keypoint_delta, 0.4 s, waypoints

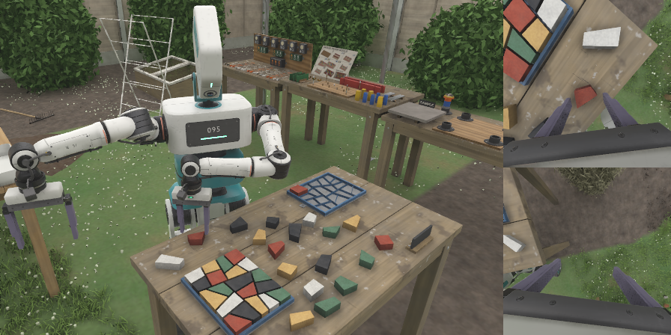R -566 675 833, 0 100 0, -95 0 -32, 128. L -194 820 1072, 0 100 0, -100 0 9, 77. Base. Camera 873, 1 47 88, 100 -1 0

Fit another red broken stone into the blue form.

R500500500 L501519499499501500499501500 B500500500
